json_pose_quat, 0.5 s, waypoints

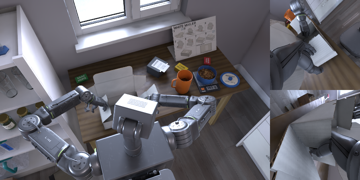R 483 -154 24, 54 -6 -84, 6 100 -4, 0, tips 12 32 104, 17 41 105, 3 42 104, -11 41 102, -24 40 91. L 456 102 148, -1 24 -97, -4 97 24, 54, tips 12 -5 104, 17 -73 105, 3 -71 106, -10 -74 102, -23 -75 91. Base. Camera -223 55 1261, 55 -15 -82, -31 -95 -3
{"right": {"position": [0.483, -0.154, 0.024], "rotation": [0.283, 0.025, 0.958, -0.026], "gripper": 0.000, "thumb": [0.012, 0.032, 0.104], "index": [0.017, 0.041, 0.105], "middle": [0.003, 0.042, 0.104], "ring": [-0.011, 0.041, 0.102], "little": [-0.024, 0.040, 0.091]}, "left": {"position": [0.456, 0.102, 0.148], "rotation": [0.004, 0.023, -0.992, -0.121], "gripper": 0.054, "thumb": [0.012, -0.005, 0.104], "index": [0.017, -0.073, 0.105], "middle": [0.003, -0.071, 0.106], "ring": [-0.010, -0.074, 0.102], "little": [-0.023, -0.075, 0.091]}, "base": [0.000, 0.000, 0.000]}

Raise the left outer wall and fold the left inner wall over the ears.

{"right": {"position": [0.484, -0.155, 0.021], "rotation": [0.280, 0.027, 0.959, -0.027], "thumb": [0.021, 0.062, 0.089], "index": [0.016, 0.021, 0.094], "middle": [0.004, 0.038, 0.102], "ring": [-0.010, 0.037, 0.100], "little": [-0.024, 0.039, 0.091]}, "left": {"position": [0.456, 0.089, 0.070], "rotation": [0.001, 0.005, -1.000, -0.030], "gripper": 0.056, "index": [0.017, -0.074, 0.105], "middle": [0.003, -0.075, 0.105], "little": [-0.023, -0.076, 0.091]}}
